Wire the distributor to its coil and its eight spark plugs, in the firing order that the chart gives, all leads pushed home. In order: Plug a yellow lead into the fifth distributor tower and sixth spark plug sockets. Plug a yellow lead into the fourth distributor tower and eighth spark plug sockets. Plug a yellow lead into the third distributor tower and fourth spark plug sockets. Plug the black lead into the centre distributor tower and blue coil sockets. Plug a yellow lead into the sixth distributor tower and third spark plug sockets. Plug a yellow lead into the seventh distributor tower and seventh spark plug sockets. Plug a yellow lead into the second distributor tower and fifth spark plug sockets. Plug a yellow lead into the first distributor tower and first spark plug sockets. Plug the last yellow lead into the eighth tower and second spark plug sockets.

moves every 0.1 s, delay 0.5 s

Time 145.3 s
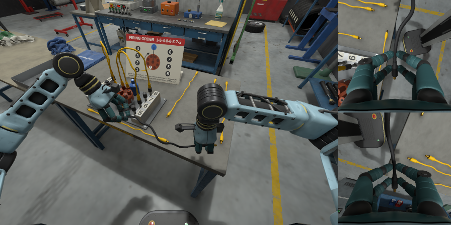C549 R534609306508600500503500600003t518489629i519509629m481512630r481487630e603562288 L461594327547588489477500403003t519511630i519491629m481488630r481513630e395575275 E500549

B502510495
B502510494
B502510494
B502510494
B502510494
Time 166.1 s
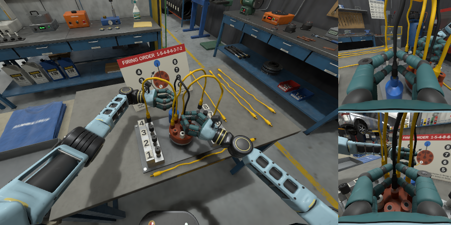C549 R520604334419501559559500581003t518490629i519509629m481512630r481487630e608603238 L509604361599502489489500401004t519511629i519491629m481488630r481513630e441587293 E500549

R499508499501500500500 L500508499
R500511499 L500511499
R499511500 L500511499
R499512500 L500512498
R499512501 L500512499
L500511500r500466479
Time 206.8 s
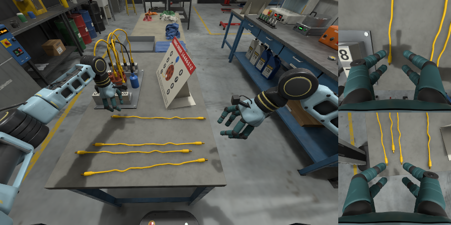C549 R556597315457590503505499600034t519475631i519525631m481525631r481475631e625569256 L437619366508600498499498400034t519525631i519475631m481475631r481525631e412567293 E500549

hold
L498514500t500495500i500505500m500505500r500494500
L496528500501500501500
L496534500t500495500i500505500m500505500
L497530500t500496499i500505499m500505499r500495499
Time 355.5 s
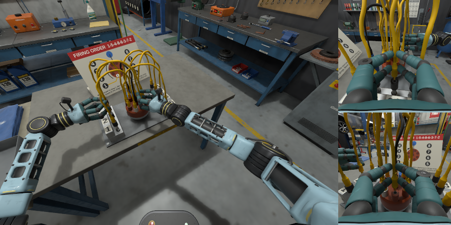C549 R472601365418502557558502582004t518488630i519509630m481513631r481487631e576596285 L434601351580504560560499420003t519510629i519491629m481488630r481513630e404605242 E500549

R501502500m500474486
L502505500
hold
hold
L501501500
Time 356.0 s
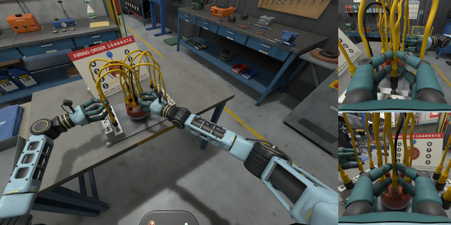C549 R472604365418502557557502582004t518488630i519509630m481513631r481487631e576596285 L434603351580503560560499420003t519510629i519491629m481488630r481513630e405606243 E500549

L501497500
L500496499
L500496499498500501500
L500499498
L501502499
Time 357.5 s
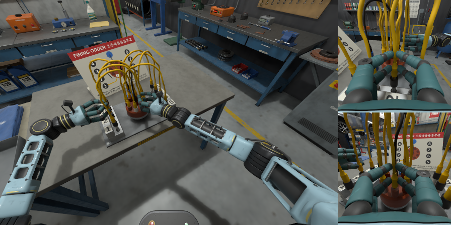C549 R472605365418502557557502582004t518488630i519509630m481513631r481487631e576596285 L434604351580504560560498420003t519510629i519491629m481488630r481513630e405606242 E500549

R501514500 L501514500
R501514500 L501511501r500466478
hold
R500506500 L502507500
R500502500498500499500 L502503500
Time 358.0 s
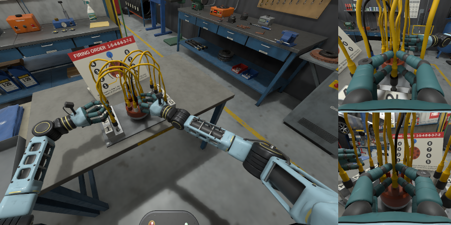C549 R471606365418501557557502582004t518488630i519509630m481513631r481488631e575596286 L434606351580503560560499420003t519510629i519491629m481488630r481512630e405607243 E500549

R500499500 L502500500
R501497500 L502498500
L502498500
Rm500475487
hold
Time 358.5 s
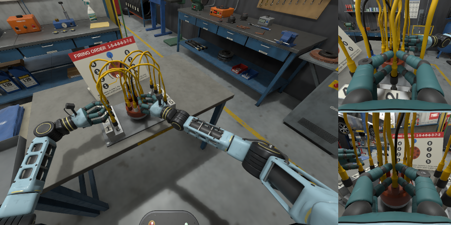C549 R471608366418501558558501582004t518488630i519509630m481513631r481488631e574596287 L433607351580503560560499420003t519510629i519491629m481487630r481512630e406607244 E500549

hold
Rt501514493i500480489m500477488r500523488 Lt500482491i500527483m500531481r500469481
Rt501506497i500491496m500488494r500512494 Lt500492496i500514493m500518491r500482491
Rt500497500i500505500m500501499r500499499 Lt500504501i500497500m500501499r500499499
Rt500493501i500510501m500506500r500494500 Lt500508502i500491502m500494501r500506501
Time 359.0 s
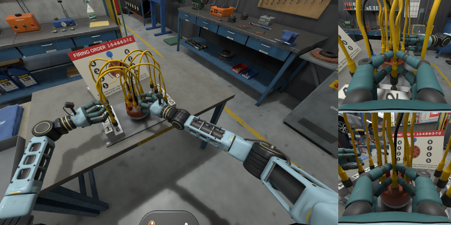C549 R472607365418502557558502582004t518488630i519509630m481513631r481488631e576596285 L434606350580504560560498420003t519510629i519491629m481488630r481512630e406607242 E500549

Rt500492501i500511501r500494500 Lt500509502i500489502m500493501r500506501
Ri500508502m500505501 Lt500507502m500494501r500506501
Rt500498500i500503501m500502500r500498500 Lt500503500i500496501m500497500r500503500
Lr500501500
R502499498 L498499498t500499500m500501500
R505498495 L496498495i500501500r500499500
R512497491 L490496490
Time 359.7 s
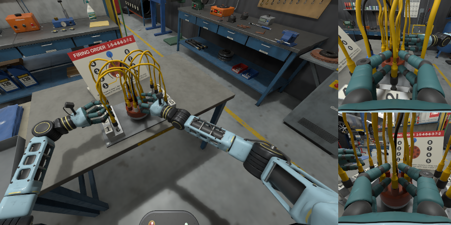C549 R472607365418502557558502582013t518484631i519514630m481516631r481484631e576596284 L434606350580504560560498420012t519515630i519487630m481485631r481515631e406607242 E500549

R521495485 L482494484e491494490
R530489479 L474489478e488491486
R536482474 L467482473e485488483
R540476472500500500500 L464475471500501501500
R541474471499499499500 L462472470499501502500
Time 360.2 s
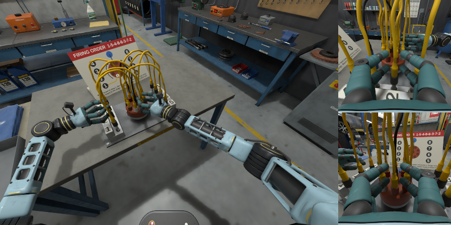C549 R472607364418502557558502582022t518481631i519519631m481519631r481481631e576596284 L433606350580504560560498420022t519519631i519481631m481481631r481519631e405607241 E500549

R539473473498499496500 L463472471497501505500
R536473476495499492500 L466472474494500509500
R530473479493499488500t500494500i500506500m500506500r500494500 L471473477492500512500t500507500i500493500m500493500r500507500
R524475482491499485500 L478476481491500515500
R514479488491500485500 L489481489491501514500i500494500m500494500
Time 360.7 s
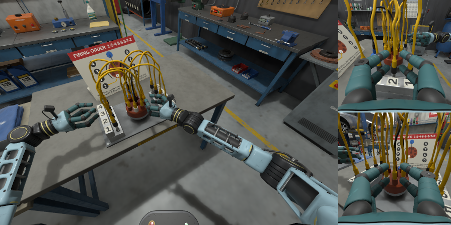C549 R485602356418503558558502581022t518481631i519519631m481519631r481481631e589599276 L421601341580505560560498420020t519518631i519481631m481482631r481518631e400603234 E500549

R502485496493500488500e502480517 L501486498493501512500
R495491502495500492500 L507491504495501507500
R495496503
L504498501499500501500
hold
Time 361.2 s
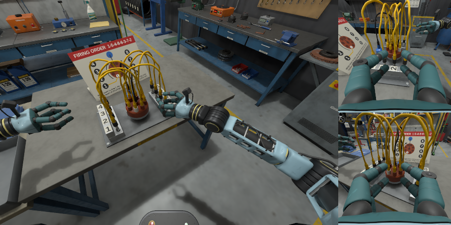C549 R499591346419518556558501582029t518477631i519522631m481522631r481478631e605592271 L406590330578521559561499420029t519523631i519478631m481478631r481522631e391593228 E500549

hold
L501499498
hold
hold
R501499499
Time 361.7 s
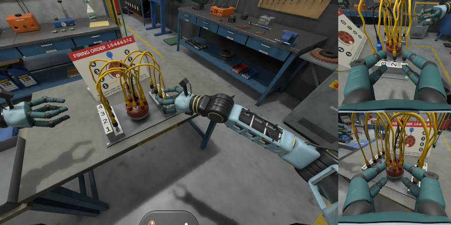C549 R499587346423532555558500582034t518475631i519525631m481525631r481475631e605586275 L407586330576534556560500420034t519525631i519475631m481475631r481525631e387588228 E500549

hold
hold
hold
hold
hold
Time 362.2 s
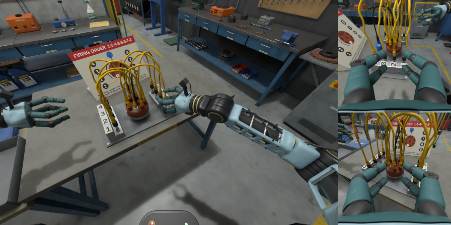C549 R499587346422532555558500582034t518475631i519525631m481525631r481475631e605586276 L407586330575534556560500420034t519525631i519475631m481475631r481525631e387588228 E500549

hold
hold
hold
hold
hold
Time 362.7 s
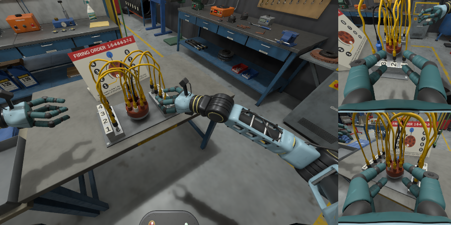C549 R499587346422532555558500582034t518475631i519525631m481525631r481475631e605586276 L407586330575534556560500420034t519525631i519475631m481475631r481525631e387588228 E500549

hold
hold
hold
hold
hold
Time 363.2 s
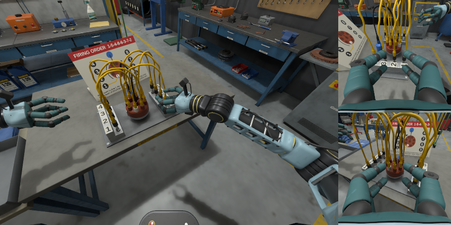C549 R499587346422532555558500582034t518475631i519525631m481525631r481475631e605586276 L407586330575534556560500420034t519525631i519475631m481475631r481525631e387588228 E500549

done
